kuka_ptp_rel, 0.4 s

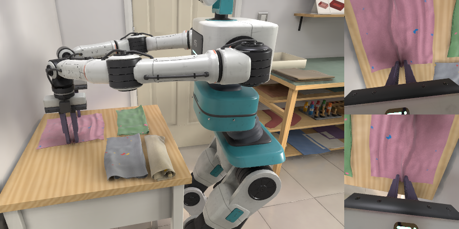R joints 83 14 -85 39 -97 87 -78, 633 -193 814, 0 0 -100, 98 22 0, 17. L joints 87 0 -97 44 92 -83 -33, 586 26 814, 1 0 -100, -98 -21 -1, 17. Torso joints 304. Base. Camera 292 841 1270, -7 -91 -41, -100 8 0

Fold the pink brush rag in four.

R: PTP_REL {A1 -0.02, A2 0.29, A3 -0.06, A4 0.74, A5 -0.17, A6 -0.23, A7 0.72}
R: GRIP(13.1)
L: PTP_REL {A1 -0.13, A2 -0.28, A3 0.21, A4 -1.07, A5 0.31, A6 -0.21, A7 -0.85}
L: GRIP(13.0)
